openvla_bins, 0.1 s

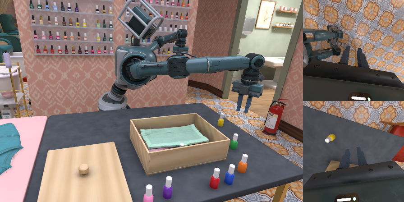R 398 36 873, -5 93 35, 74 27 -61, 22. L 209 -290 1511, -5 93 36, 100 5 1, 23. Base. Camera 457, 6 -93 -36

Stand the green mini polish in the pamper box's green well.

128 128 128 128 128 128 50 128 128 128 128 128 128 54 128 128 128
